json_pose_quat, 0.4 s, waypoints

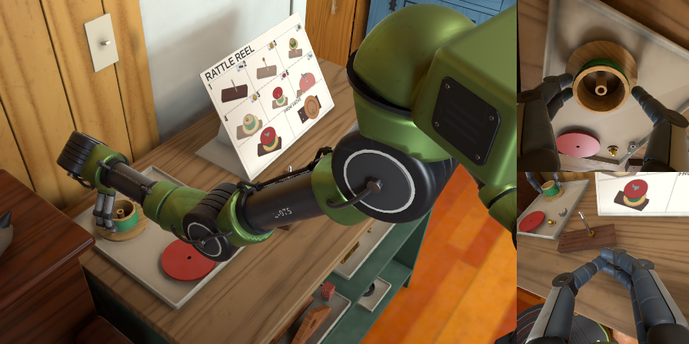R 509 -54 104, 52 64 -57, 70 -70 -13, 0, tips 0 -3 145, 12 5 147, -12 5 146. L 659 463 44, 0 0 -100, 67 -74 0, 84, tips 0 51 145, 12 -50 147, -12 -50 147. Base. Camera -257 569 941, 67 -33 -67, -44 -90 0
{"right": {"position": [0.509, -0.054, 0.104], "rotation": [0.232, -0.828, -0.312, -0.403], "gripper": 0.000, "thumb": [0.000, -0.003, 0.145], "index": [0.012, 0.005, 0.147], "middle": [-0.012, 0.005, 0.146]}, "left": {"position": [0.659, 0.463, 0.044], "rotation": [0.001, 0.932, 0.361, -0.002], "gripper": 0.084, "thumb": [0.000, 0.051, 0.145], "index": [0.012, -0.050, 0.147], "middle": [-0.012, -0.050, 0.147]}, "base": [0.000, 0.000, 0.000]}

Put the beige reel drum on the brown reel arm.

{"right": {"position": [0.509, -0.053, 0.104], "thumb": [0.000, -0.002, 0.144], "index": [0.012, 0.003, 0.146], "middle": [-0.012, 0.003, 0.146]}, "left": {"position": [0.659, 0.463, 0.037], "rotation": [0.000, 0.932, 0.362, -0.001], "gripper": 0.080, "thumb": [0.000, 0.048, 0.145], "index": [0.012, -0.048, 0.147], "middle": [-0.012, -0.047, 0.147]}}
